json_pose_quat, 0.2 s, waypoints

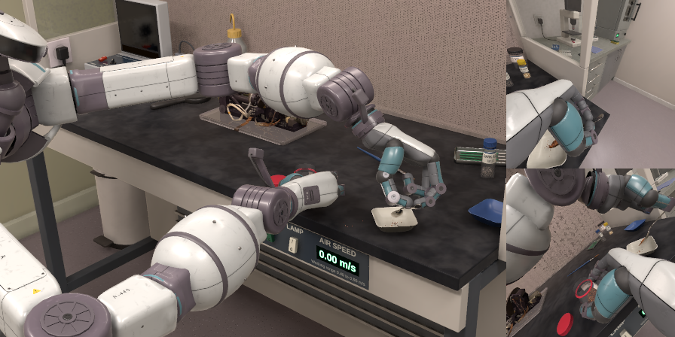R 758 44 51, -13 92 -37, 99 14 0, 44, tips 22 23 153, 30 87 154, 5 88 154. L 948 -144 85, -1 -61 -79, -98 -14 13, 0, tips 25 -45 133, 27 -66 136, 9 -55 84. Camera 749 -1368 744, -7 91 -42, 100 5 -5
{"right": {"position": [0.758, 0.044, 0.051], "rotation": [0.425, -0.544, -0.624, -0.366], "gripper": 0.044, "thumb": [0.022, 0.023, 0.153], "index": [0.030, 0.087, 0.154], "middle": [0.005, 0.088, 0.154]}, "left": {"position": [0.948, -0.144, 0.085], "rotation": [0.253, 0.730, -0.603, 0.200], "gripper": 0.000, "thumb": [0.025, -0.045, 0.133], "index": [0.027, -0.066, 0.136], "middle": [0.009, -0.055, 0.084]}}

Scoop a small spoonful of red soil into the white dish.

{"right": {"position": [0.759, 0.046, 0.038], "rotation": [0.425, -0.544, -0.623, -0.368], "gripper": 0.030, "thumb": [0.024, 0.055, 0.145], "index": [0.029, 0.068, 0.149], "middle": [0.006, 0.075, 0.151]}, "left": {"position": [0.951, -0.133, 0.093], "rotation": [0.328, 0.706, -0.585, 0.228], "gripper": 0.001, "thumb": [0.025, -0.048, 0.133], "index": [0.028, -0.061, 0.134], "middle": [0.009, -0.055, 0.085]}}
